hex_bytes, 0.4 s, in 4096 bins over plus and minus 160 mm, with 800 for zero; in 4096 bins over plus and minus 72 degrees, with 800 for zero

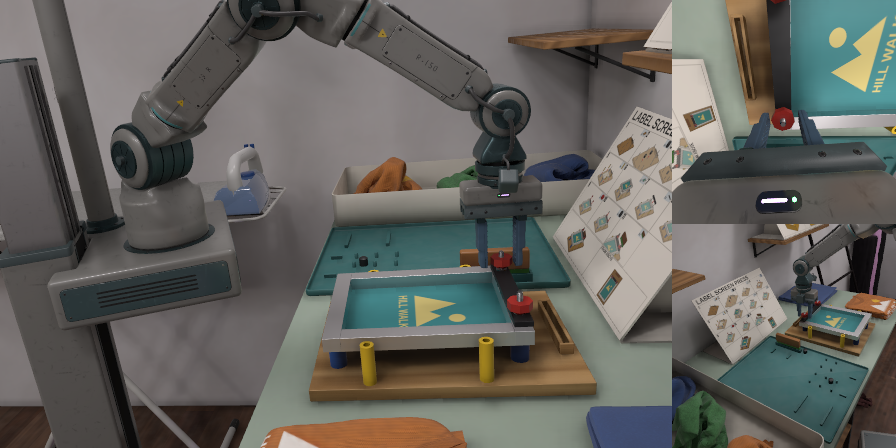R 217 349 806, -1 100 0, -100 -1 5, 40. Base. Camera 1256, -3 32 95, 99 10 0

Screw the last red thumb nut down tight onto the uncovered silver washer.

8088017F97FF8032C9A1C800800800
